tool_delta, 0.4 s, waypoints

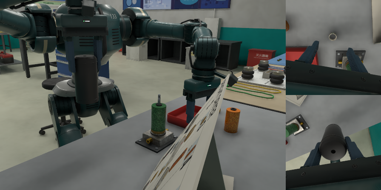R -142 114 578, 0 100 -1, -81 -1 -59, 56. L 176 287 665, -1 100 -1, -82 -1 -58, 70. Base. Camera 381, 0 31 95, 100 -1 0

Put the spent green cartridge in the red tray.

R500500500500500500490 L478525415500500500500 B500500500
